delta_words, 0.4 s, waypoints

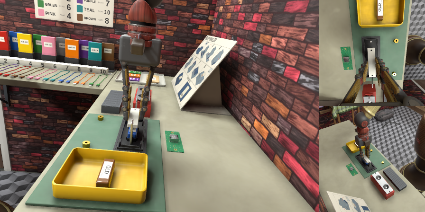R -38 209 509, -1 100 0, -100 -1 -4, 23. Camera 286, 4 35 94, 99 -12 0

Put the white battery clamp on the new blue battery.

R left 1 down 7 tipaway 0 close 12
